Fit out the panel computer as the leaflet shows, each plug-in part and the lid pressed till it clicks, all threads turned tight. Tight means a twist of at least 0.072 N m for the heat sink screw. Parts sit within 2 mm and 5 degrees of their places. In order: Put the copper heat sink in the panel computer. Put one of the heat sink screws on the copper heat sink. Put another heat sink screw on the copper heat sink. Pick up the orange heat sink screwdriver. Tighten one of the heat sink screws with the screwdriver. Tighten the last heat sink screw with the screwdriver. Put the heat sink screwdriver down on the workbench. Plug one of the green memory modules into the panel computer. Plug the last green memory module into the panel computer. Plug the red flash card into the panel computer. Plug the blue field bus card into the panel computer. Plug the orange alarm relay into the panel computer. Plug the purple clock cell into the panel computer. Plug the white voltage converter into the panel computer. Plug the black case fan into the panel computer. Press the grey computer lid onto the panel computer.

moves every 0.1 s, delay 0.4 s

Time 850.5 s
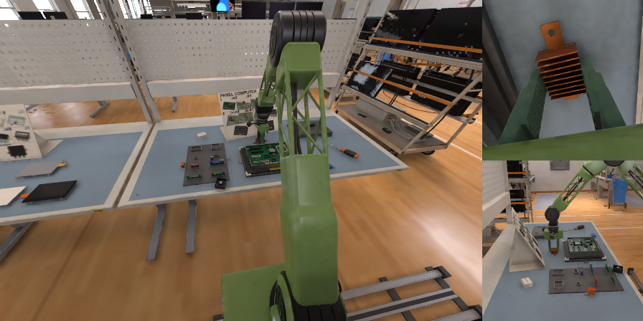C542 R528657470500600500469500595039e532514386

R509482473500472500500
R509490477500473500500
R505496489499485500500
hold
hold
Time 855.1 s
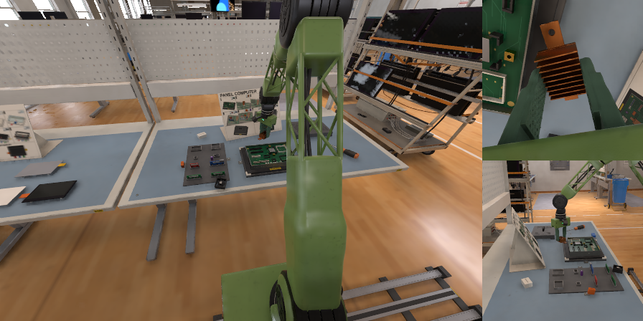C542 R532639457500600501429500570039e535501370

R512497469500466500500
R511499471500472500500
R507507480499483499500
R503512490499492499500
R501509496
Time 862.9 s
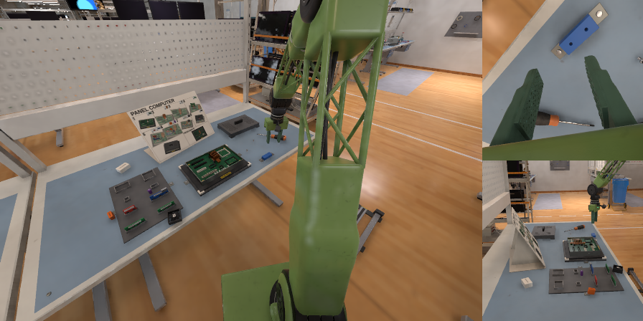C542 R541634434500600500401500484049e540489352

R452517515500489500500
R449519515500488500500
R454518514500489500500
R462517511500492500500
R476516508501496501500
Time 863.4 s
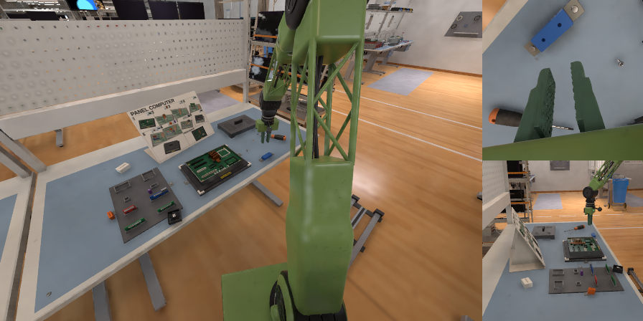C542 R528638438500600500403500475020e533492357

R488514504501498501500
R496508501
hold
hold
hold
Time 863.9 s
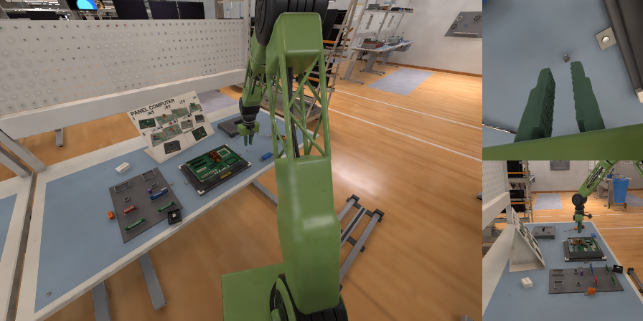C542 R506648444501600500409500459020e520500367

R501510499
R502520499
R501522500
R500516500
R500508499
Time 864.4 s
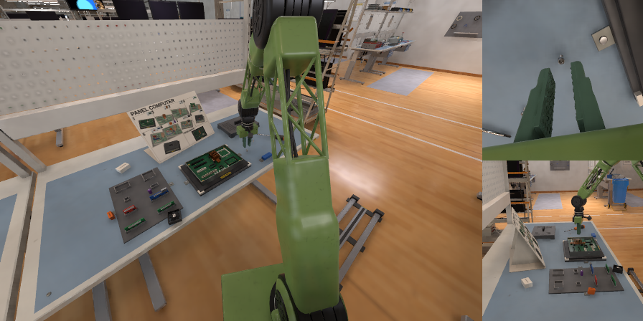C542 R505650445500600500409500459020e519501368

hold
hold
R500500500500500500480
hold
hold
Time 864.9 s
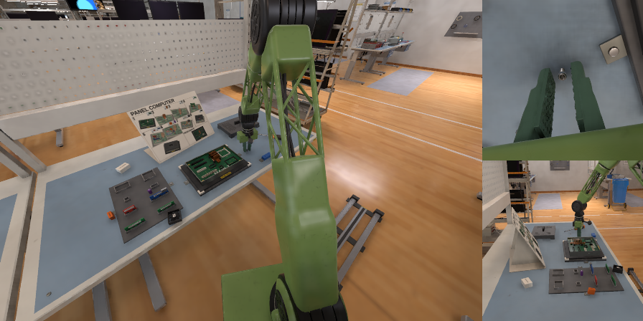C542 R505659444500600500409500459020e519505373

hold
hold
hold
hold
hold
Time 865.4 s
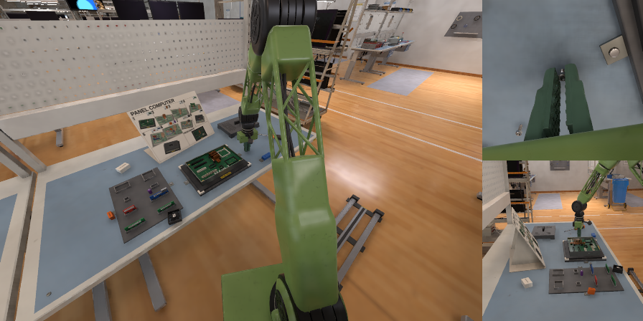C542 R505659444500600500409500459008e519505373

R500487500
R498474499
R487464494500499500500
R473464490500497500500
R458469485500494500500
R447477481499492500500
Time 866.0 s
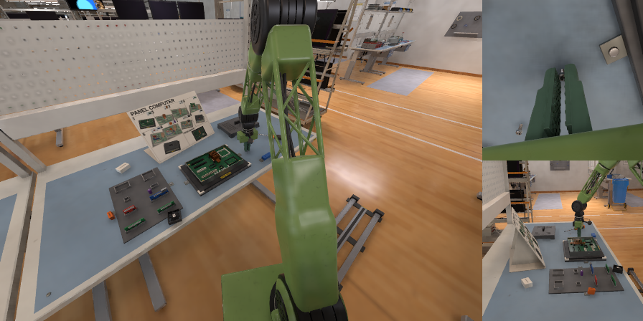C542 R505657444500600500409500459007e519504372

R442484479499491500500
R441487477500490500500
R441489477500490501500
R443493478500491501500
R453504482500493500500
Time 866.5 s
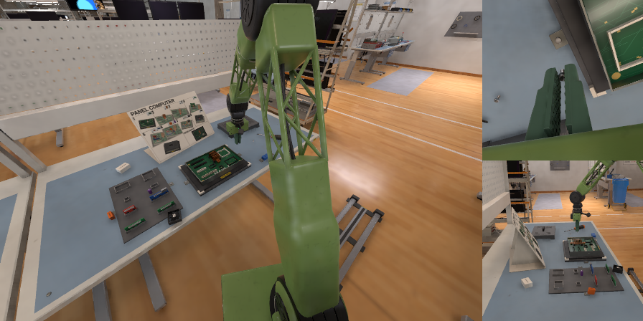C542 R488640438500600500412500452007e511496359

R464516487500495500500
R481522494
R494520498
R500512500
hold
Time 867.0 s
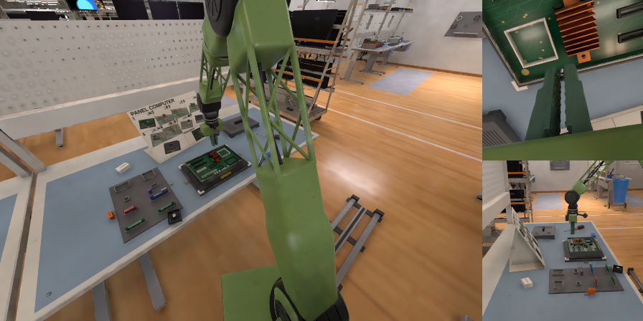C542 R458636427501600501422501438007e496494351

hold
hold
R500500500499500500500
R501501499497500500500
R501503499496500500500
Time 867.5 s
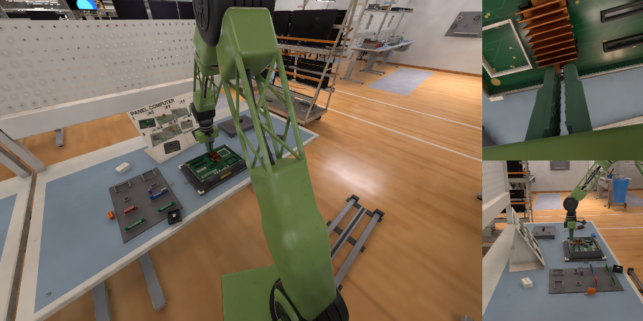C542 R453644425500600500423500436007e492498354

R501505499497500500500
R501505500
R500505500
R500504500
R500500500
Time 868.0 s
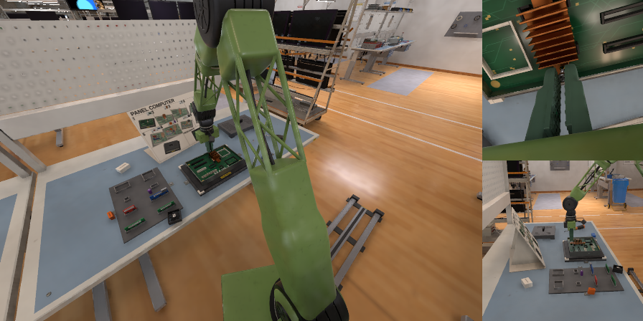C542 R454645425500600497423498436007e492499355

hold
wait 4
R500496500
R500492500
R500493500
hold
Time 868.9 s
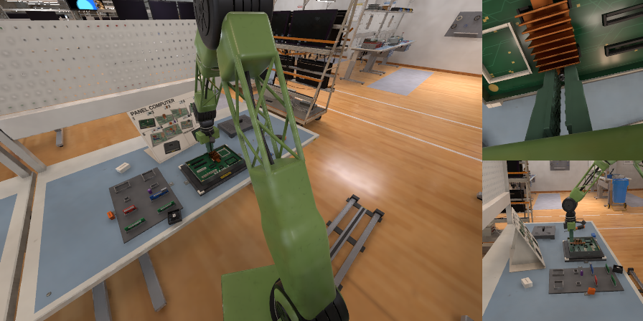C542 R454646425500600496423497436007e491499356

hold
hold
R500501500
R500503500500500501500
R500504500
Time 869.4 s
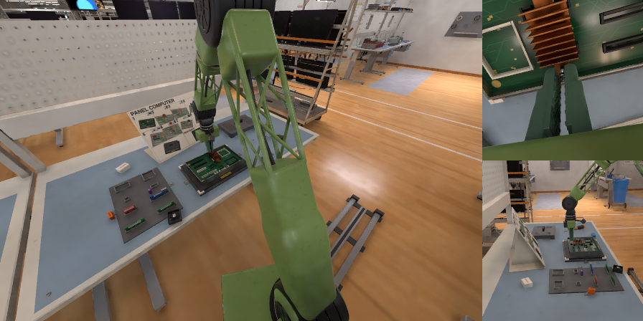C542 R454644425500600496423497436007e492498355

R500505500501500501500
R499505500
R500505500
R500505500
R500504500
R500504500
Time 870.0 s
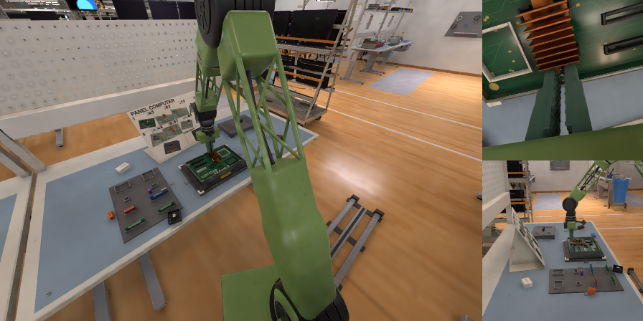C542 R454646425499600497423497436007e492499356

R500503500
R500502500
R500500500
hold
hold
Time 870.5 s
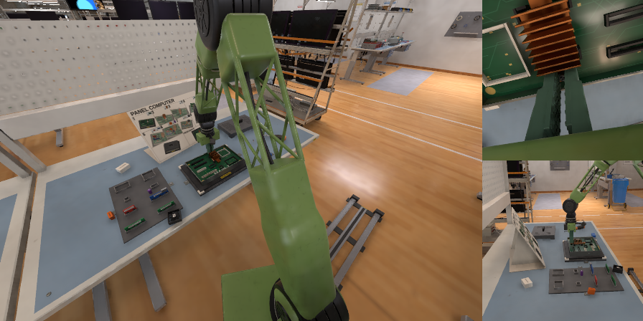C542 R454648425499600497423497436007e491500357

hold
hold
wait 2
R500499500500500500510
R500499500500500500508
hold
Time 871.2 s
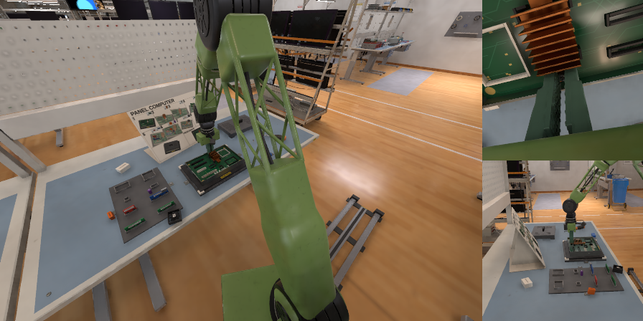C542 R454648425499600497423497436007e491500357

hold
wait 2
R500488500
R503476502500500500504
R517473511500501500500
R532481524500503500500
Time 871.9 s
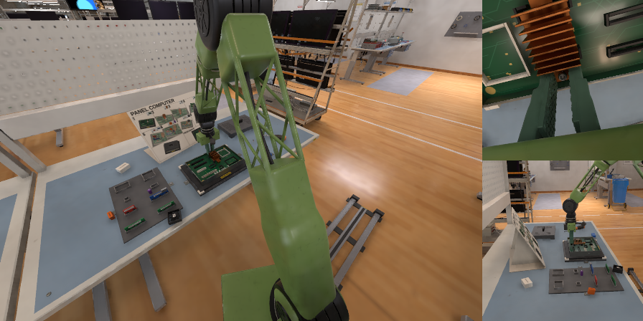C542 R454648425499600497423497436016e491500357

R543492533500505500500
R548501536500506499500
R551508539501506499500
R552509539501507499500
R551509538501508499500
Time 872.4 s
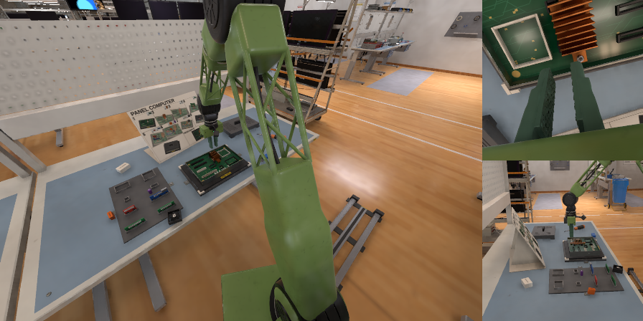C542 R461638430499600497422497438020e498496355

R550510538501508499500
R551509538502507499500
R551509538501507499500
R546510534501506500500
R538511529501504500500
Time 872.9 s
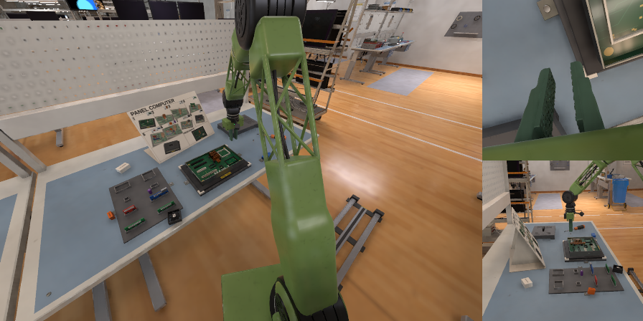C542 R488641450499600498415498448020e511502367

R524513518
R512515509501501499500
R504509503
R501503501
hold
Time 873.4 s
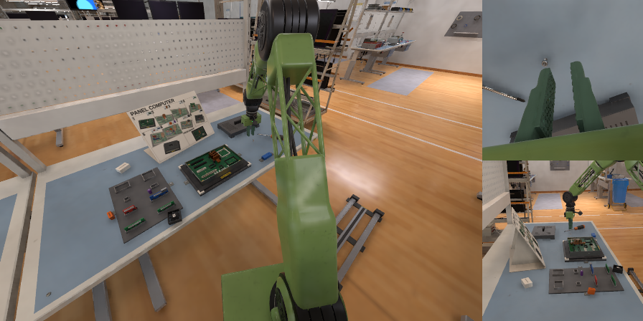C542 R513646469499600499409499458020e524510380

hold
R501510500
R502519500
R502522500
R501515499
R500508500
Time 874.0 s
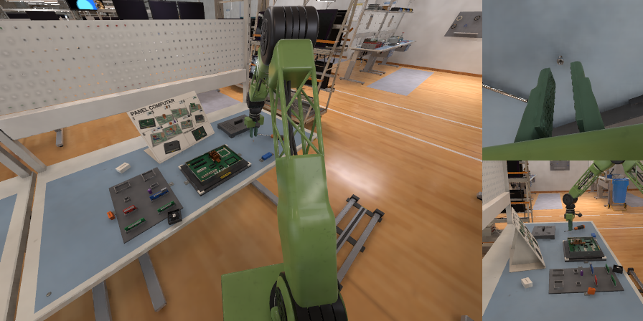C542 R516650471500600500409500459020e526512383

hold
R500500500
R500500500500500500480
hold
hold
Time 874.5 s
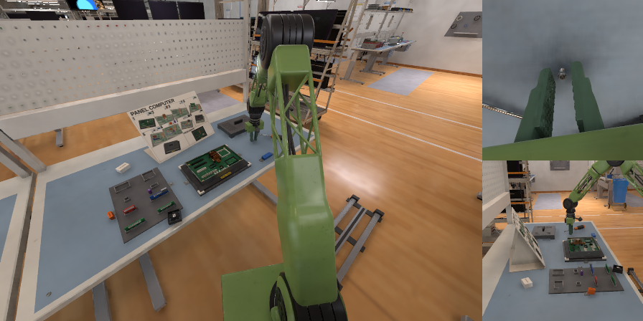C542 R517658471500600500409500459020e526516387

hold
hold
hold
hold
hold
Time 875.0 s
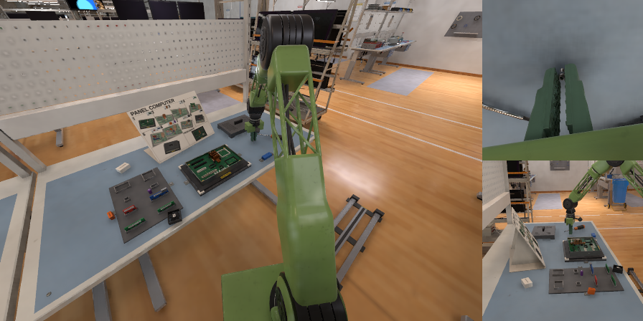C542 R517659471500600500409500459008e526516387

R498488497
R494476492500499500500
R482471478500498500500
R470476464500496500500
R461480453500495500500
R459482450499494500500
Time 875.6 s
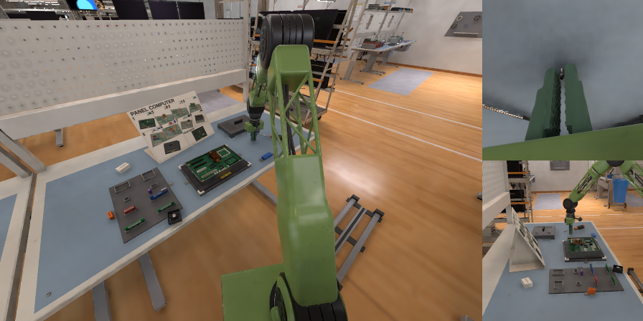C542 R517657470500600500409500459007e526515386

R458485449499493500500
R458484448499492500500
R458484448499492501500
R458484449499492501500
R458486449499493500500
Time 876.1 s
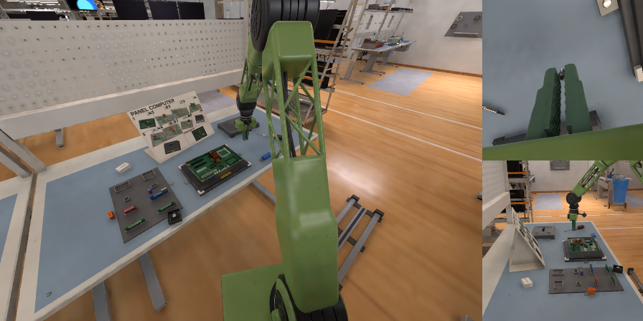C542 R501644452500600500412500452007e517502369

R459489450499494500500
R465502457500495500500
R474515467
R485522482499499501500
R495521494
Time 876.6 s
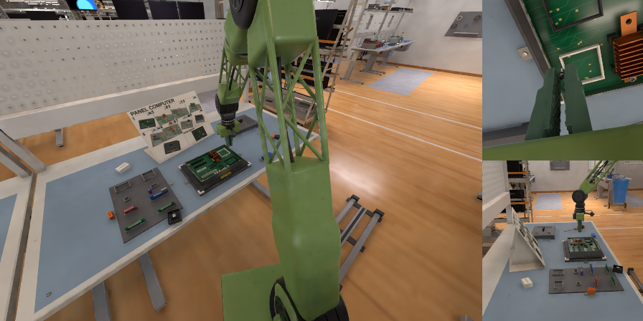C542 R478636424500600500420500440007e507490348

R499513500
hold
hold
hold
R500501500
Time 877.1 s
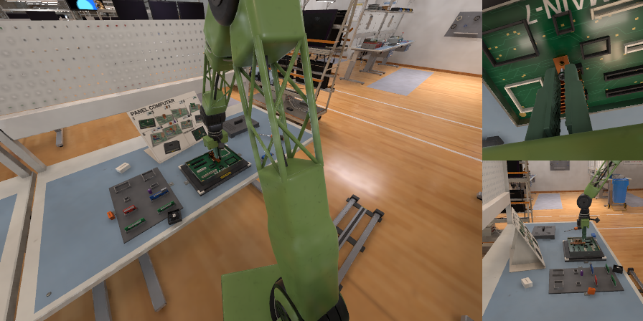C542 R466643410500600500423500436007e499490344

R501502500498500501500
R500504499497500502500
R500505500
R500504499499500501500
R501504500
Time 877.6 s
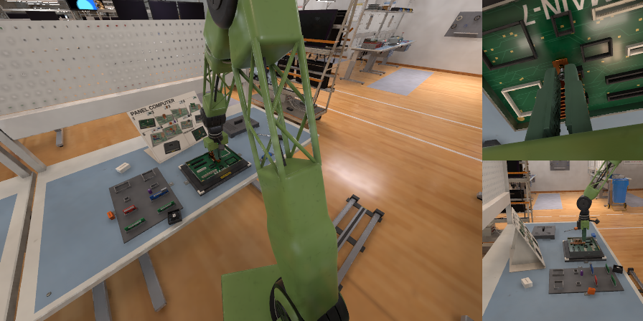C542 R466644410499600499423499437007e499491345

R501505500
R500505500
R500504500
R500503500
hold
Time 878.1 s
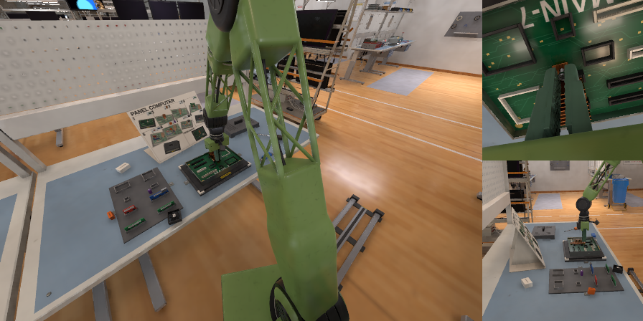C542 R466646409497600497423496437007e499492347

R500500500
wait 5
R500499500
R500499500500500500510
R500499500500500500508
hold
hold
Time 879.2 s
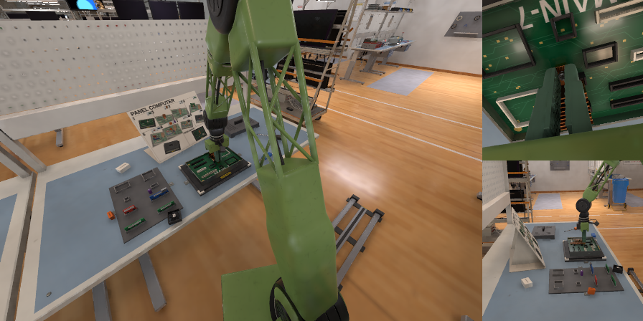C542 R466648409497600497423496437007e499493349

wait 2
R500486500
R504472502500499500528
R521470513500498500500
R539480528500496500500
R551491537500494500500
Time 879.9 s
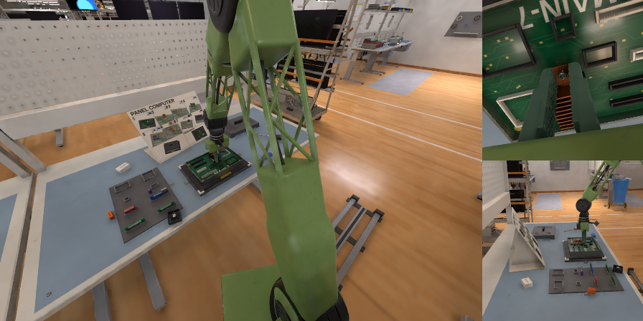C542 R466648409497600497423496437016e499492348

R555497539501493499500
R557503541501492499500
R557504541501491499500
R557504542501490499500
R557504541501489499500
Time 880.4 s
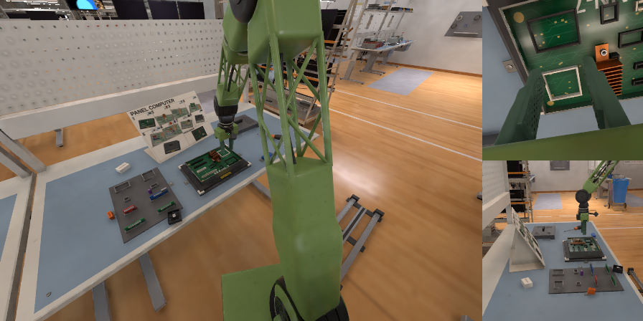C542 R481636420497600497427496432044e509489347

R558504541501489499500
R558503541502489499500
R557504542502490499500
R557504542501490499500
R557504542501490499500
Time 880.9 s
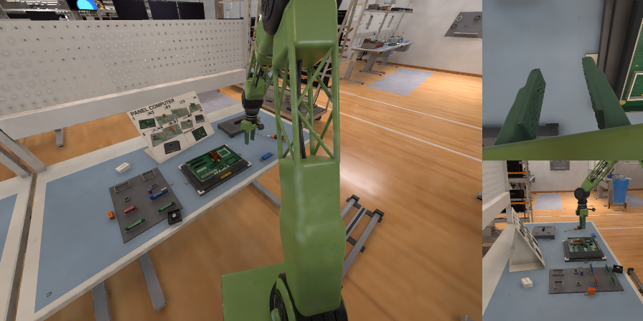C542 R511638441499600497439497421044e525495360

R556504541501491500500
R552505537501493500500
R545508533501495499500
R530511522501497499500
R516513512
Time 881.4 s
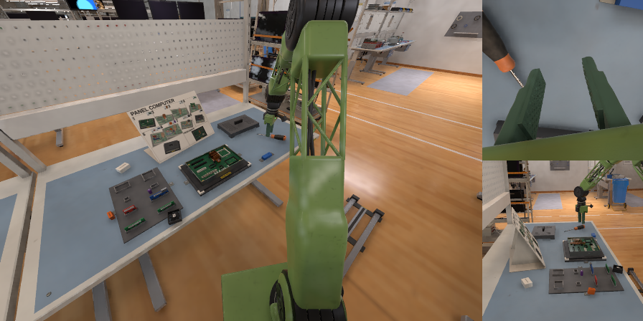C542 R542639463500600499456499410044e541504374

R505509504
hold
hold
hold
R500510499
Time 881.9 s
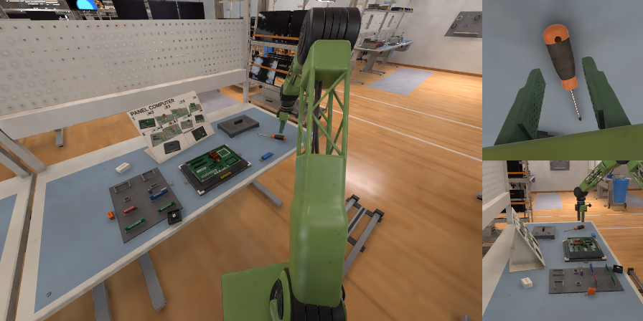C542 R563644477500600499463499407044e552514384

R501520499
R501528499
R500527499
R500522499
R500516499
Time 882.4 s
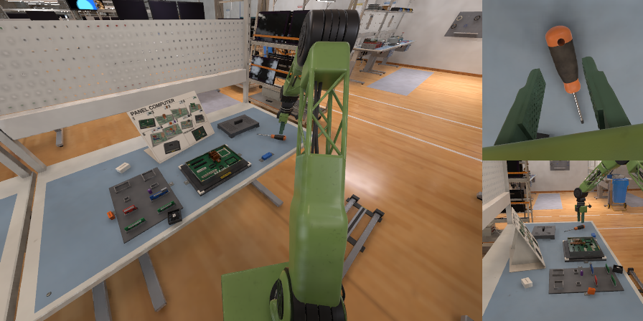C542 R563646478500600500463500407044e552514385

R500509499
hold
hold
R500499500500500500460
R500500500500500500460
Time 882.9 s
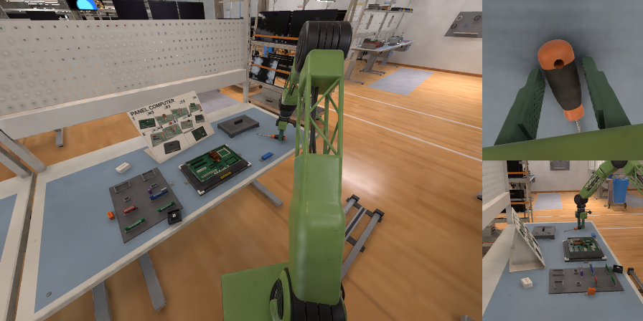C542 R563658477500600500463500407044e553520390

R500500500500500500460
R500500500500500500466
hold
hold
hold
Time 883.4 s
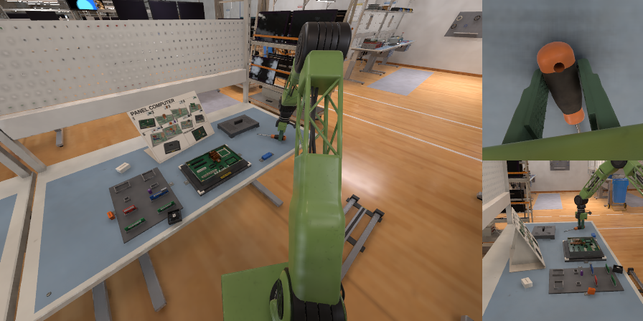C542 R563659477500600500463500407033e553520391

hold
R502490506495496496500
R504478513490491490500
R503466520485487483500
R500456525482484476500
R493451530482483469500
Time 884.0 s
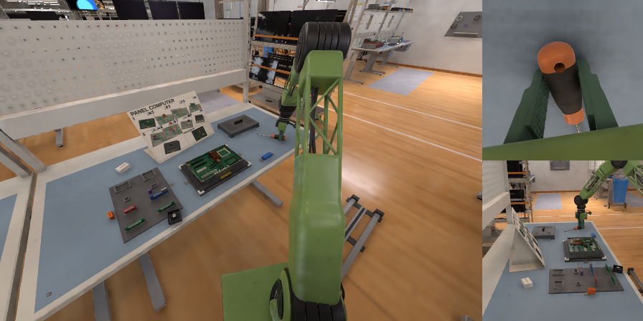C542 R563659477501600499464499407032e553520391

R485449531485483464500
R474451528490484461500
R465454523494484459500
R457460516499484459500
R451467509504484459505
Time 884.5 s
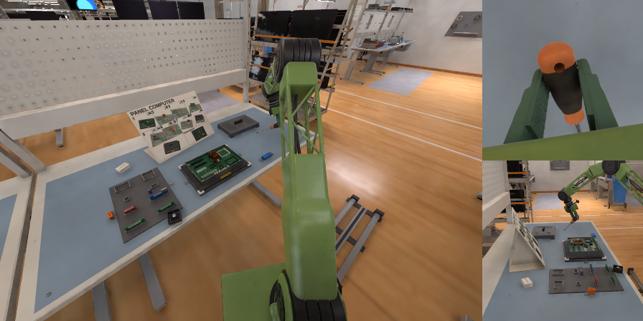C542 R563638490542588477485481403032e540529400

R447475500510484459500
R444484491514483461500
R452492486513485468500
R464499485511489477500
R473505489507493489500
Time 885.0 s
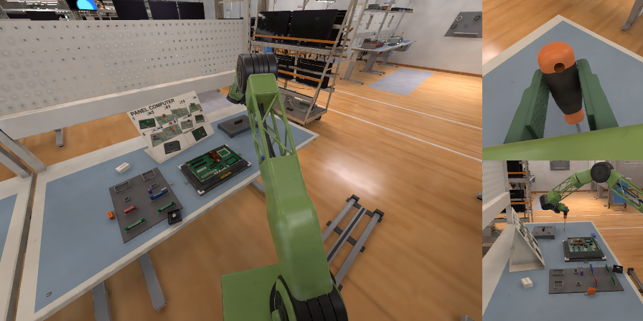C542 R542617498593535493499484401032e509539404

R473508492502497501500
R474513495498500515500
R477517496495501527500
R485517497493500537500
R491513498493500542500
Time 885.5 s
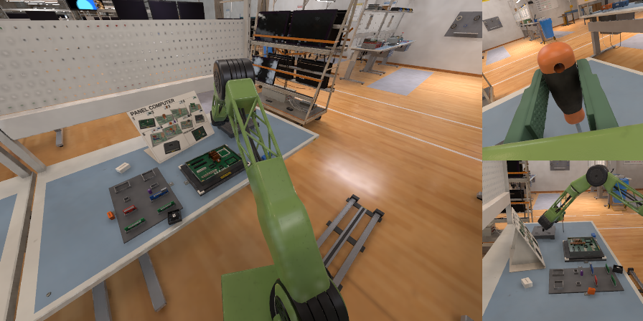C542 R521615492598493517517500401033e490543401

R495510499493500544500
R494510499493500543500
R494507500494500536500
R495505500495500528500
R496504500497500518500
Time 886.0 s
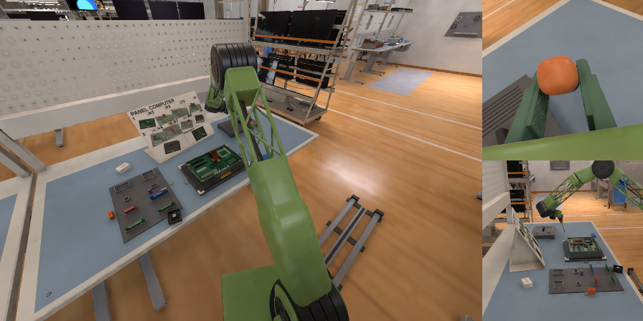C542 R512622491587548514516500401031e490531392

R500501500
hold
hold
R500501500500499502500
R499502500499499507500
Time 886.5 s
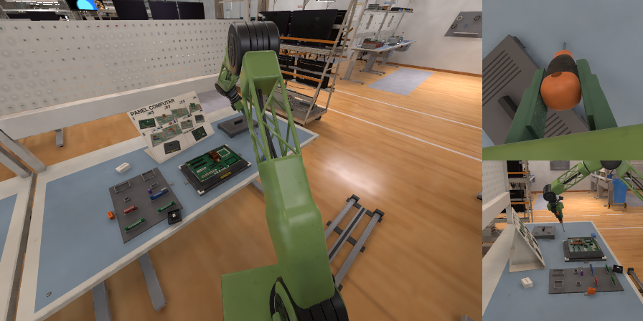C542 R510625490554584509516500401032e504520386

R498502500499500511490
R499502500499500509500
hold
R499502501
R499500501
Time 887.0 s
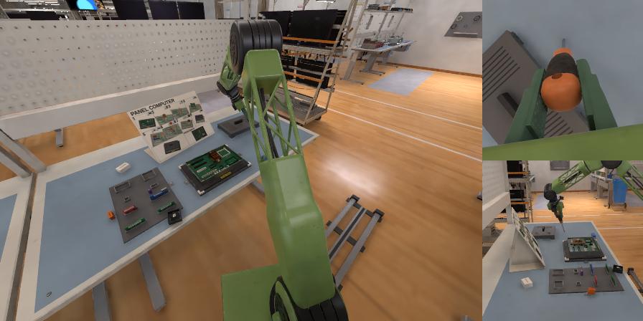C542 R510625490549587508516500401032e505519386

R499489500
R499476499500500502500
R498460496500500501500
R493455491499497500500
R483459479497490501500
